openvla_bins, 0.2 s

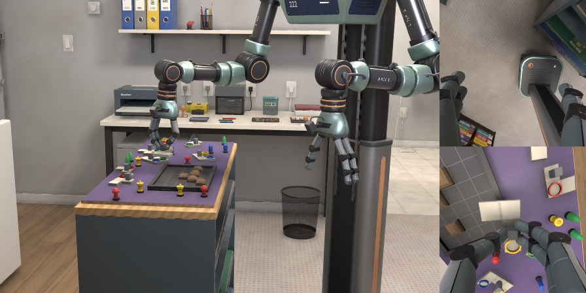R -183 -8 1763, -9 97 23, -92 -17 35, 8, tips 0 -14 146, 12 11 147, -12 11 147. L 268 59 1327, -1 98 21, -53 -18 83, 126, tips 0 75 145, 12 -74 147, -12 -74 147. Base. Camera 464, 1 -98 -21

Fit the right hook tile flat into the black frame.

139 148 104 128 91 122 0 128 128 128 128 128 128 128 128 128 128 128 128 128 128 128 255 128 128 128 128 128 128 128 128 128 128 128 128
